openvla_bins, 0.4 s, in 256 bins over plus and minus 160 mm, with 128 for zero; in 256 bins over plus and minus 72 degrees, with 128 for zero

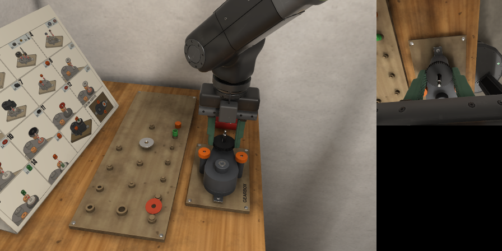R 76 30 670, -2 79 61, 99 11 -10, 44. Camera 498, 2 -79 -61

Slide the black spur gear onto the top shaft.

128 129 128 128 129 128 137
